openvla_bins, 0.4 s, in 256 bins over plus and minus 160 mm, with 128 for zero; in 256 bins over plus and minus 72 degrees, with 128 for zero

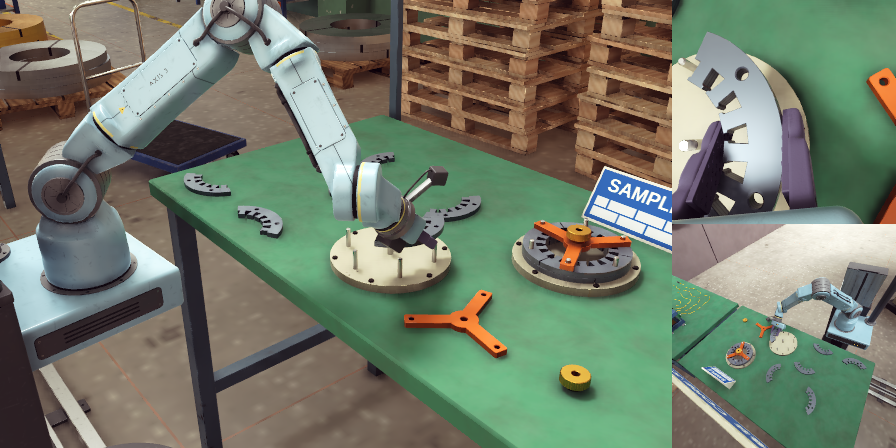R 148 27 1152, 60 38 70, 61 35 -71, 39. Base. Camera 636, -2 -89 -46

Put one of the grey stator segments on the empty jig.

128 143 136 131 129 127 92 128 128 128
